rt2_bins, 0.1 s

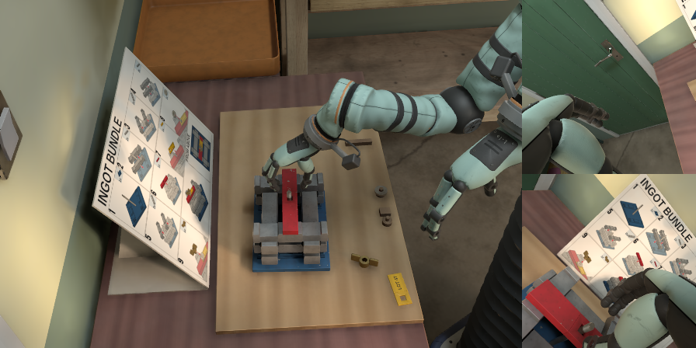R 494 -367 155, 1 -2 -100, 84 -55 2, 36, tips 13 15 105, 18 64 105, 4 64 105. L 469 -35 403, 0 0 -100, -100 0 0, 81, tips 13 10 103, 18 -89 104, 3 -90 105. Base. Camera 885 228 962, -33 -59 -74, -84 54 -5

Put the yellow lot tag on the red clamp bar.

0 128 128 131 128 128 128 138 128 128 128 128 128 128 128 128 128 128 128 128 128 128 128 0 128 128 128 128 128 128 128 128 128 128 128 128
